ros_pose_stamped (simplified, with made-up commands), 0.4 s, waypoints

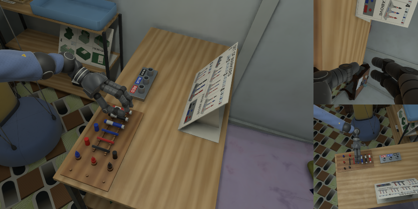R 932 -211 210, 88 -14 -45, 47 12 88, 25, tips 0 -25 176, 15 22 178, -15 22 178. Base. Camera 1149 -723 886, -12 64 -76, 96 28 8
pose: {position: {x: 0.9320, y: -0.2112, z: 0.2100}, orientation: {x: 0.593, y: 0.612, z: 0.300, w: 0.429}}
gripper: {position: 0.0246}
thumb: {thumb_x: 0.0000, thumb_y: -0.0253, thumb_z: 0.1757}
index: {index_x: 0.0152, index_y: 0.0218, index_z: 0.1778}
middle: {middle_x: -0.0152, middle_y: 0.0218, middle_z: 0.1778}
base: {forward: 0.0000, left: 0.0000, turn_left: 0.000}

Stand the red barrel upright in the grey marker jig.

pose: {position: {x: 0.9221, y: -0.1899, z: 0.1981}, orientation: {x: 0.738, y: 0.466, z: 0.370, w: 0.319}}
gripper: {position: 0.0268}
thumb: {thumb_x: 0.0000, thumb_y: -0.0253, thumb_z: 0.1767}
index: {index_x: 0.0152, index_y: 0.0239, index_z: 0.1777}
middle: {middle_x: -0.0152, middle_y: 0.0239, middle_z: 0.1777}
